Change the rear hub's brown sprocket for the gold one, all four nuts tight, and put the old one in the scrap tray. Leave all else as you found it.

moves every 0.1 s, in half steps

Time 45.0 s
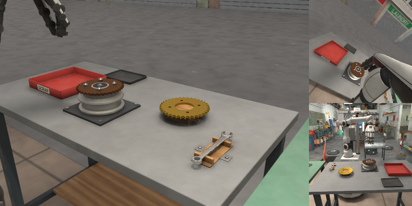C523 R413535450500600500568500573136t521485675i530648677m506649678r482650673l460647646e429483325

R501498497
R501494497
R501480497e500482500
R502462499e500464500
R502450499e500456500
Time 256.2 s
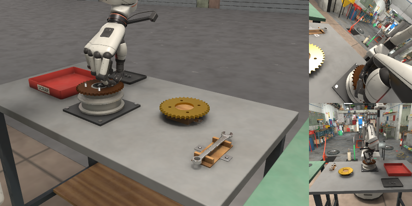C523 R463582480500600502457502409000t524551654i526579656m509562598r486557587l470557579e408495433

R499500496497392499500r500501498
R501500496499394498500t501503499r500501498
R501500496499392498500
R501500496499392496500
R501500496499394498500
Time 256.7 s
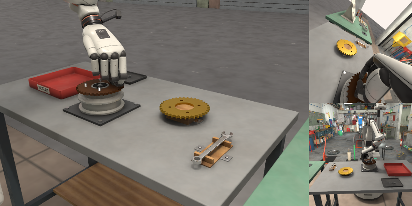C523 R464582480500600501564501423000t524551654i526579656m509563596r486558585l469557577e391481421

R501500496499396498500
R501500497501398497500
R501500497504402499500
R501500497504404499500
R499500498502410499500
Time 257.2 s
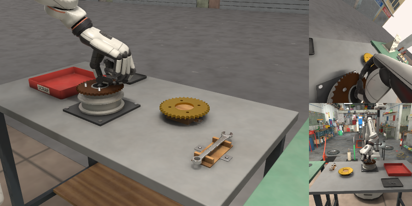C523 R464582480499600500600501506000t525551654i526580656m509563596r486558585l469557577e378472399

R499500498502426499500
R499500498504440499500
R499500498504452499500
R501500497504460499500
R501500497504466499500
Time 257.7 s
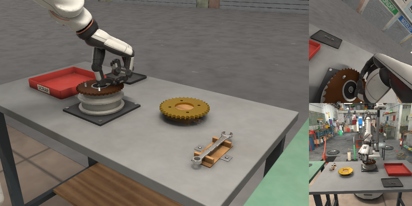C523 R465582480501600500584500554000t525551654i526580657m509563596r486558585l469557577e375470392

R499500498503472501500
R499502498503474501500
R501502497503474501500
R499502498502474499500
R499502498500474500500
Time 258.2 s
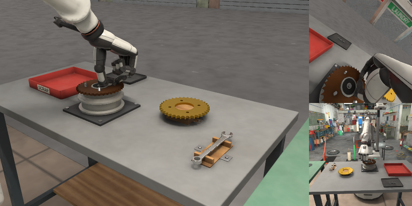C523 R465582480501600500567499574000t525551654i526580657m509563596r486558585l469557577e376470392

R499502498501472502500
R499502498501468502500
R499502498503464501500
R499502498503460501500
R500500500501454502500
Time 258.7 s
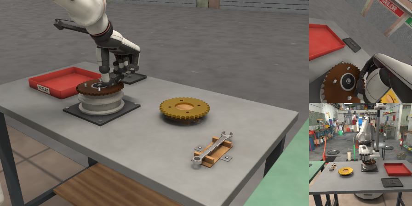C523 R465582480501600500543499590000t525551654i526580657m509563596r486558585l469557577e380471394

R500502500501446502500
R500502500503438501500
R500502500501430502500
R500502500501420502500
R500502500499414504500
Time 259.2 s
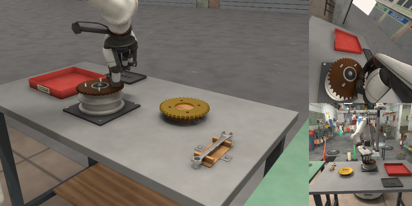C523 R465582481502600501474500597000t525551654i526580657m509563596r486558585l469557577e394475400

R498502501499410504500
R498502501499410504500
R497502499499426504500
R499502498497448503500
R499502498497472503500
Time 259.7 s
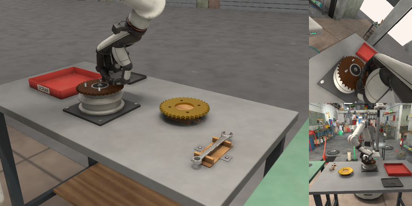C523 R465582481502600501421500562000t525551654i526580657m509563596r486558585l469557577e410485411

hold
hold
R499500498t500502499i500497498
R499498498t500501500i500499500
Rt500499500i500501500
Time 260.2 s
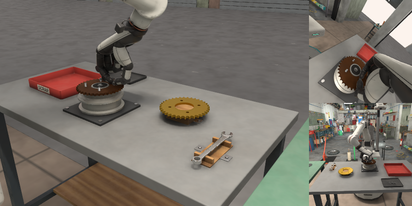C523 R465582481500600500419500559000t525551654i526580657m509563596r486558585l469557577e412486413

R499498498500502500500t500498500
Rt500498500i500502500
R499498498500504500500t500497500i500503500
R501498497500520500500t500495500i499507500m500500502r500500501l500500501
R501498497500542500500t500497500m500500503r500498504l500499502
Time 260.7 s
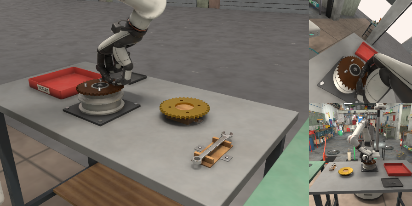C523 R465582481500600500423500564005t525547654i526584657m509563596r486558585l469557577e411485411

R499498496502568499500i499503500m500499507r500499507l500500504
R501498496502590499500m500499507r500499506l500500504
R501496496501598497500l500500502
R501496496503596497500m500500503r500500502l500500502
R498496494502588495500
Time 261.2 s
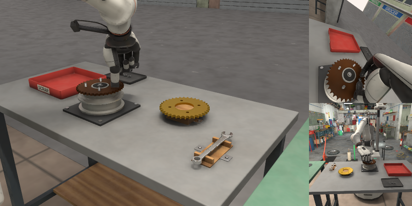C523 R465582481498600499492500600007t525546654i525588657m509561604r486557592l469557582e394475400

R498496494502576495500r500500502l501500502
R499496496501566496500l501499501
R497498497501558497500l501499501
R497498499501548496500l500499501
R499496498501542496500
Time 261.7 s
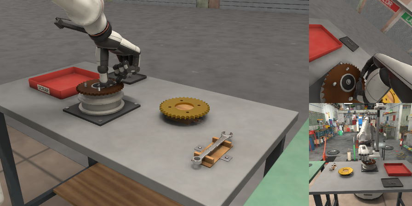C523 R465582480499600501554500584007t525546654i525588657m509561605r486557594l470556584e379471393

R499496498499536498500l500500501
R497498499499532498500
R497498499499530498500
R497498499499528498500
R499498498499528498500
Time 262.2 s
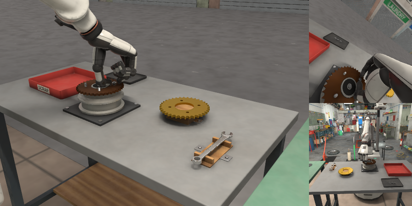C523 R465581479499600501575500567007t525546654i525588657m509561605r486557594l469556585e375470391

R498498501499528498500
R499498498497532499500
R499500498497536499500
R499500498499542498500
R497498499499548498500
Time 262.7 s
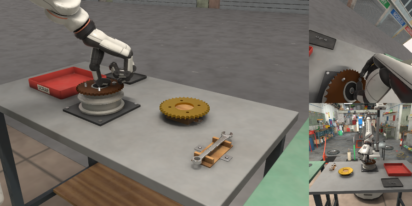C523 R465582479500600502592500539007t525546654i525588657m509561605r486557594l469556585e375470392

R497498499498558501500
R499498498498570501500
R498500501497580499500
R496500501497590499500
R496502499496592501500
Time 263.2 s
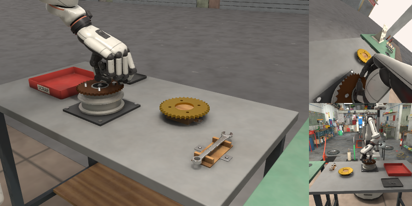C523 R464581479501600503596500471007t525546654i525588657m509561605r486557594l469556585e380473404

R496502499497596503500
R496502501497600503500
R496502501497602503500
R496504501497606503500
R496504501499606504500
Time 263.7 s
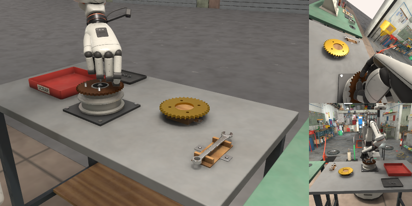C523 R463581480502600501520500402007t525546654i525588657m509561605r486557594l469556585e394484426

R497502503499606504500
R499502503499606504500
R499502503501608504500
R501502502503606503500
R500500500503600503500
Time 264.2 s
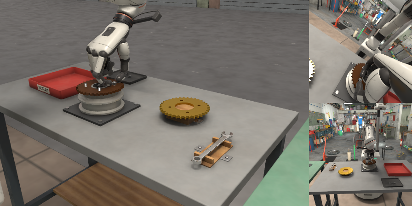C523 R464582481502600499428501431007t525546654i525588657m509561605r486557594l469556585e412498434

R500500500503578503500
R500498500503552503500
R498496501505528502500
hold
hold
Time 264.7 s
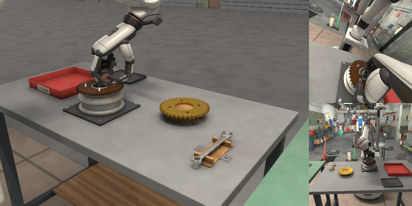C523 R464582481501600500409501459007t525546654i525588657m509561605r486557594l469556585e417499430

hold
R499502498t500503500i500497500
R499502498500498500500t500505500i501495500
Ri501495500
Rt500503500i501495500
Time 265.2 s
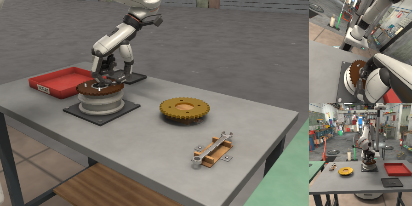C523 R464582481501600500409501458001t525550654i526583657m509561605r486557594l469556585e417499430

R499500498500498500500t499498500i500495500
R497500499500496500500t500497500i500495500
R497500499500482500500t500500499i500499499r499500499l501500499
R499500498500464500500t500504499i500498498m500501497r499501497l501500497
R499500498500436500500t501506498i501496497m500499495r500500496l501500496
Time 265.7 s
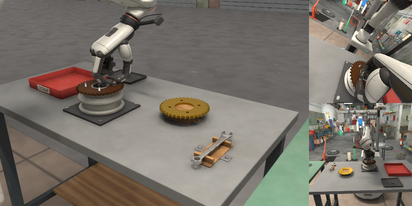C523 R463582481500600500420501441000t525550654i526580656m509562603r486557592l470556583e416499432

R499500496500410500500m500500495r500500496
R499498496499396498500t500505498i501494497m500500495r500500496l501501496
R498498494497392499500i501494498m500500495r500500496
R500498494497394499500m500500496r500501496l501501497
R501498496497390499500m500500496r500501496l500501497
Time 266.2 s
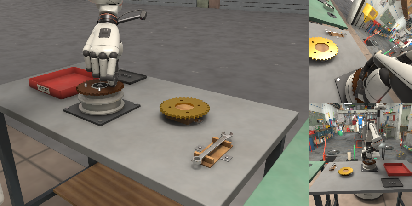C523 R463582480500600501505501400000t524551654i526579656m509561596r486557586l470557578e402490431

R501498496499390498500m500500496r500501496l500501497
R501498496499392498500
R501498496499394498500t502505499m500501496r500501496l500501497
R501498497501394497500
R501498497501398497500
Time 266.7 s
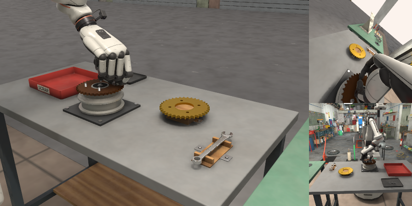C523 R464582480499600500587501451000t524551654i526579656m509563590r486558581l469559573e385476413

R501500497501400497500m500502499r499502498l500501499
R501500497501404497500
R501500497504410499500
R499500498504422499500
R499500498504438499500
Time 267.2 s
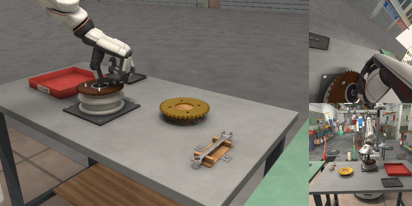C523 R465582480500600500595500531000t525551654i526580656m509564589r486560580l469560572e376471395

R499500498504450499500
R499500498502458499500
R499500498502466499500
R499500498502470499500
R501500497502472499500
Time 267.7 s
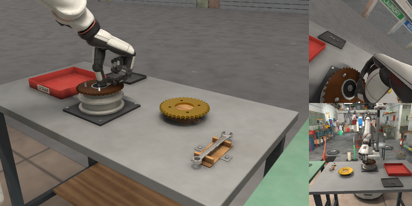C523 R465582480501600500578500562000t525551654i526580657m509564589r486560580l469560572e375470392

R501500497503472501500
R499500498503472501500
R499500498502474499500
R499500498500472500500
R499502498501470502500
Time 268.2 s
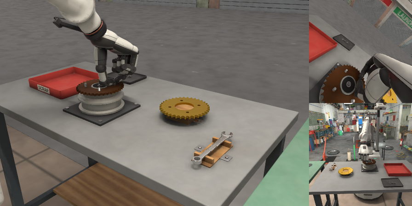C523 R465581480501600500559500581000t525551654i526580657m509564589r486560580l469560572e377471392

R499502498503466501500
R500500500503460501500
R500500500501454502500
R500502500501448502500
R500500500503438501500
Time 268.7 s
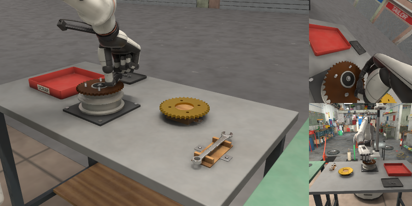C523 R465582480501600500520500598000t525551654i526580656m509564589r486560580l469560572e384472396

R500500500503428501500
R500502500501422502500
R498502501499416503500
R498502501499410503500
R498502501499410504500
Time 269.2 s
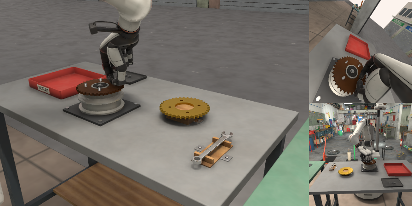C523 R465582481502600501444500583000t525551654i526579656m509564589r486560580l469560572e402479405

R497502499499424504500
R499502498497444503500
R499502498497468503500
hold
hold
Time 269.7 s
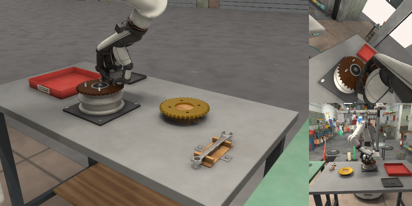C523 R465582481501600501419500558000t525551654i526579656m509564589r486560580l469560572e411486412

R499500498t500504498i500496498r500501500
R499498498t500502499i500499499
R499498498500502500500t500499500i500501500r500499500
Rr500499500
R499498498500502500500t500498500i500502500
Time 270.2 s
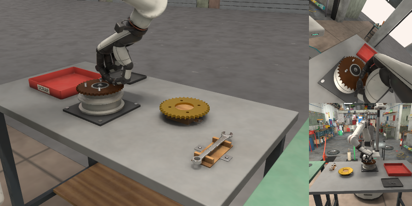C523 R465581481500600500419500559001t525550654i526581657m509564589r486559580l469560572e411486412

R499498498500504500500t500497500i500502500
R499498498500520500500t500495500i499506500m500499502r500500501l500499501
R501498497500542500500t500497500i499506500m500499507r500500505l501497504
R501498496500568500500m500497511r500499505l501496506
R501498496502590499500m499498511r500498510l500499506
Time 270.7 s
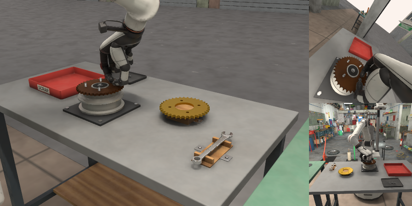C523 R465582481499600499448500586007t525546654i525588656m509562598r486559585l469556577e406481408

R500496494503598497500m499500508l500499503
R500496494503596497500m500500503r500499506l501500502
R498496494501584496500m500500503r500500503l501500502
R499496496501576496500m500500502r500500502l501500502
R499496496502566495500r500500502l500500502
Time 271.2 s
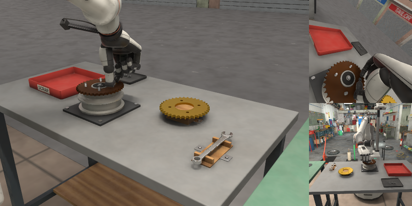C523 R465581480499600500527501596007t525546654i525588657m509561605r486557593l470556581e386472396

R499496496501558496500l500500503
R499496496501548496500
R497498499501542497500l501500502
R497498499499536498500l501499501
R499498498499532496500
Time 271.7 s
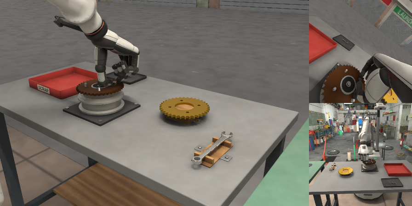C523 R465581479499600501564500577008t525546654i525588657m509561605r486557594l470556584e377471392

R500498500499530498500
R498498501499528498500
R497498499499528498500
R497498499499530498500
R499498498499532498500
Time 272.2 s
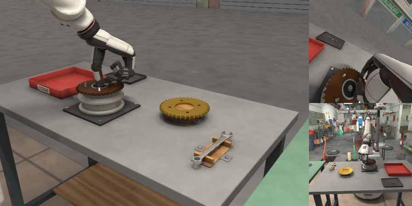C523 R465581480500600501582499558008t525546654i525588657m509561605r486557594l470555585e375470391

R499498498497536499500
R497498499498542501500
R500498500499548498500
R499500498497558499500
R497500499497572499500
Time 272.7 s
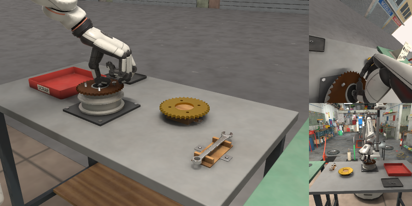C523 R464581479500600502598500518008t525546654i525588657m509561605r486557594l470555585e376471394

R497500499497582499500
R497500499498588501500
R496500501496594501500
R496500501496598501500
R496502501497600503500
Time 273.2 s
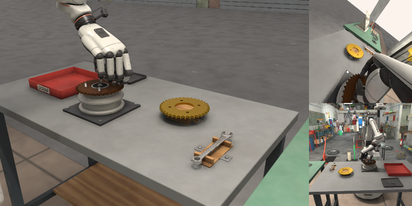C523 R464581479502600502571500429008t525546654i525588657m509561605r486557594l470555585e385476413

R496504501497604503500
R496504501497604503500
R496502501499604504500
R496502501501604504500
R499502503501606504500
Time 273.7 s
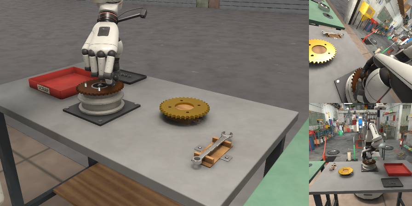C523 R463581480502600501489501401008t525546654i525588657m509561605r486557594l470555585e402491432

R499502503501608504500
R501502502501604504500
R501500502503598503500
R500498500503576503500
R499496498503550503500
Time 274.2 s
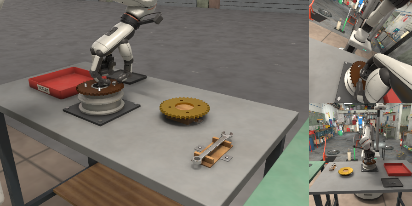C523 R464582481502600498414501449008t525546654i525588657m509561605r486557594l470555585e416499431

R500498500505524502500
hold
hold
hold
hold
R499500498t499503500i500497500
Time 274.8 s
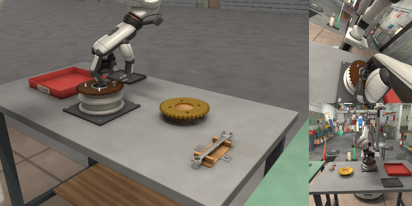C523 R464582481501600500409501459008t525546654i525588657m509561605r486557594l470555585e417499430

R499502498500498500500t499505500i500495500
Rt500504500
Rt500503500i500495500
R497498499500498500500t500502500i500495500
R497498499500496500500t500498500i501495500
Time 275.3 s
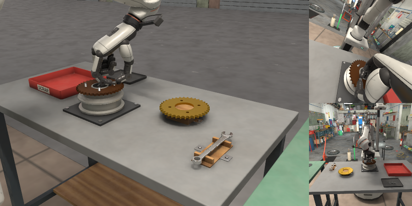C523 R464582481500600500410500457000t524550655i525582657m509561605r486557594l470555585e417499430

R497498499500484500500i501494500
R499500496500466500500t500501499i500498498r500500499
R499500496500436500500t501505498i501496497m500500497r500501497l500501497
R499500496499410498500t501507497i501495496m500500495r500500496l501500496
R499498496499396498500t501505498r500500496l501501496
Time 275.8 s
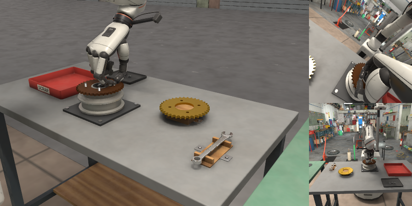C523 R463582481500600502446502416000t525551654i526580656m509562601r486557591l470556581e412498433

R498498494497392499500t501505498m500500495r500500496l501501496
R500498494497390499500i501494498m500500496r500500496
R501498496497392499500m500500496r499500496l500501497
R501498496499392496500m500500496r499501496l500501497
R502498495499392496500m500500496r500501496l500501497
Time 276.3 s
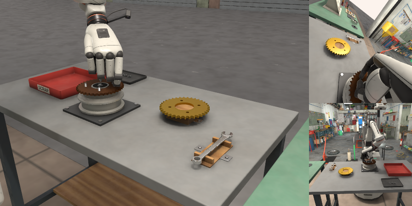C523 R463582480500600501544501410000t524551654i526580657m509562595r486557585l470558576e395484426

R502498495499392498500m500500496r500501496l500501497
R503498497499394498500m500501496r500501496l500501497
R501498497501396497500
R501498497502400499500m500502498r499502498l500501498
R501498497502406499500
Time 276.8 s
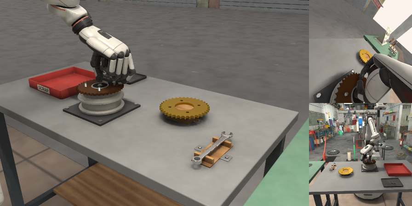C523 R464582479499600500599501487000t524551654i526580657m509563590r486559580l469559572e381473404

R501498497504410499500
R499498498504424499500m500500499r500502499
R499498498504438499500
R499500498504450499500
R501500497504458499500
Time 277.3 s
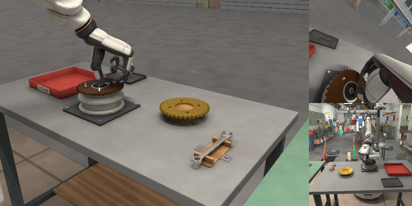C523 R465581480500600500588500547000t524551653i526580657m509564589r486561579l469560572e375470392

R501500497502464499500
R499500498502470499500
R499500498502472499500
R501500497503474501500
R501500497503474501500
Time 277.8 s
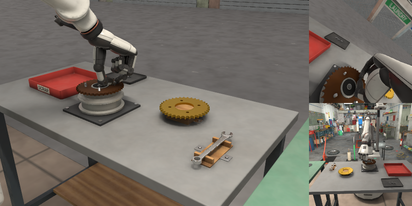C523 R465581480500600500573500568000t525551654i526580657m509564589r486561579l469560572e376470392

R499500498502474499500
R499500498502472499500
R499500498501470502500
R500500500501466502500
R500500500503460501500
